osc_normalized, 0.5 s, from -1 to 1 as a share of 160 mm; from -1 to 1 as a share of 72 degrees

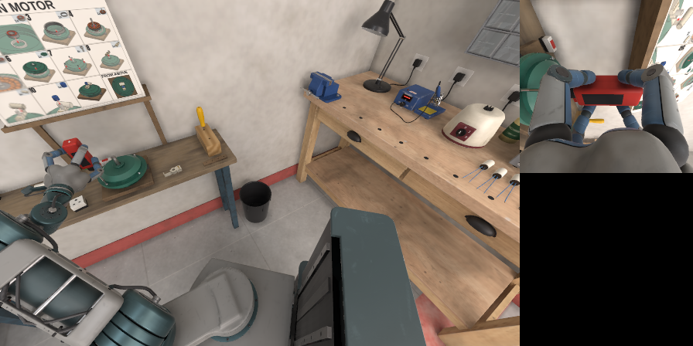R 679 -290 220, 46 -89 -3, -62 -35 71, 57, tips 0 -38 156, 39 0 156, 0 39 157, -40 0 157. Base. Head -78 48. Camera -45 86 701, 14 -66 -74, -98 -21 0

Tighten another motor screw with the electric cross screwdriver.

[-0.001, 0.001, 0.027, -0.004, -0.004, 0.026, 0.48, 0.000, 0.000, 0.000, 0.000, 0.000, 0.000, 0.000, 0.002, -0.006, 0.000, 0.000, 0.000, 0.000, 0.000, 0.000, 0.000, 0.000]
